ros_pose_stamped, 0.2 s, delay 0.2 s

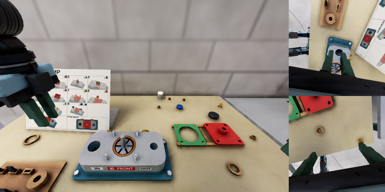R 370 -390 184, 0 -1 -100, -5 -100 1, 110. L 429 243 230, 0 0 -100, 100 0 0, 20. Base. Camera 236 0 409, 86 0 -51, 0 -100 0
right_pose: {position: {x: 0.3703, y: -0.3898, z: 0.1839}, orientation: {x: 1.000, y: -0.027, z: 0.000, w: 0.003}}
right_gripper: {position: 0.1100}
left_pose: {position: {x: 0.4294, y: 0.2425, z: 0.2301}, orientation: {x: -0.708, y: -0.706, z: 0.000, w: 0.000}}
left_gripper: {position: 0.0198}
base: {forward: 0.0000, left: 0.0000, turn_left: 0.000}

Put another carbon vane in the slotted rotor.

right_pose: {position: {x: 0.3702, y: -0.3898, z: 0.1840}, orientation: {x: 1.000, y: -0.027, z: 0.000, w: 0.004}}
left_pose: {position: {x: 0.4023, y: 0.3024, z: 0.2028}, orientation: {x: -0.709, y: -0.706, z: -0.001, w: 0.000}}
base: {forward: 0.0001, left: 0.0000, turn_left: 0.000}
